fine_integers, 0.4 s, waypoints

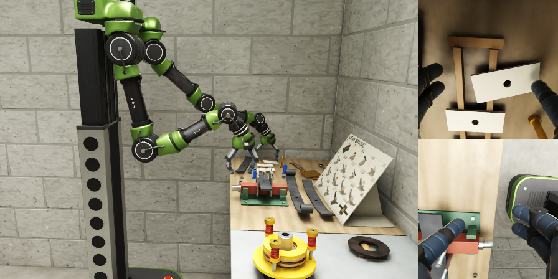R 519 -225 1019, -6 -1 -100, -98 -17 6, 55, tips 0 -36 146, 12 36 147, -12 35 147. L 700 452 873, -2 0 -100, 100 -5 -2, 104, tips 0 61 146, 12 -60 147, -12 -60 146. Base. Camera 459 -1485 1435, -5 97 -23, 100 5 1
51878,-22476,101915,23674,-19936,-590,5475,0,-3639,14577,1151,3561,14655,-1151,3530,14672,70003,45200,87342,-22620,-21622,237,10351,0,6079,14567,1152,-5982,14650,-1151,-5982,14643,0,0,0

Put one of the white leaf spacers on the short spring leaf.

51856,-22483,101928,23681,-19941,-584,5434,0,-3665,14583,1152,3591,14683,-1151,3529,14666,69929,45194,93351,-22617,-21635,244,10359,0,6072,14574,1151,-5989,14642,-1152,-5992,14635,-7,0,-2
